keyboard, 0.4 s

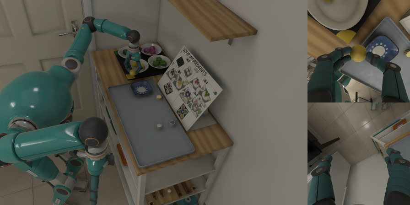R -114 727 399, 0 100 0, 15 0 99, 126, tips 0 -75 146, 12 74 147, -12 74 147. L -61 939 1251, 0 100 0, 84 0 -54, 34, tips 0 26 145, 12 -25 147, -12 -26 146. Base. Camera 1039, 5 69 72, 100 -7 0

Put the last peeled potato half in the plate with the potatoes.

L> d5 f6 w85 q7 x15
